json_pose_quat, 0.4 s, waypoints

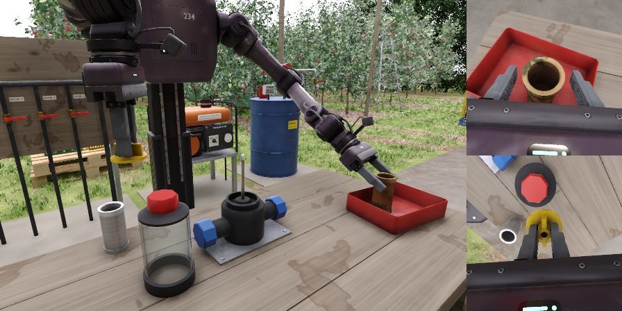R 597 -239 261, 0 0 -100, 90 -44 0, 17. L 627 384 88, 78 22 -58, 28 -96 0, 76. Base. Camera 1039 -282 362, -85 44 -28, 46 89 -2
{"right": {"position": [0.597, -0.239, 0.261], "rotation": [0.001, -0.847, -0.531, 0.001], "gripper": 0.017}, "left": {"position": [0.627, 0.384, 0.088], "rotation": [0.064, -0.881, -0.124, -0.451], "gripper": 0.076}, "base": [0.000, 0.000, 0.000]}

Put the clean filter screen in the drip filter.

{"right": {"position": [0.597, -0.240, 0.261], "rotation": [0.001, -0.844, -0.536, 0.000], "gripper": 0.000}, "left": {"position": [0.583, 0.340, 0.145], "rotation": [0.032, -0.887, -0.061, -0.457], "gripper": 0.080}, "base": [0.000, 0.000, -0.001]}
